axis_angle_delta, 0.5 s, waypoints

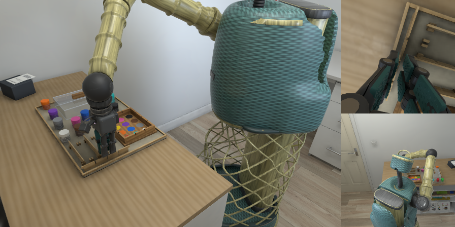R 630 306 64, 0 0 -100, 55 -83 0, 11. Base. Camera 494 992 623, -10 -84 -53, -99 11 2

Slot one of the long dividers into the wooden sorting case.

position: 0.2 0.0 -2.1; rotation: -0.01 0.02 -1.00 0.5
base: 0.0 0.0 0.0
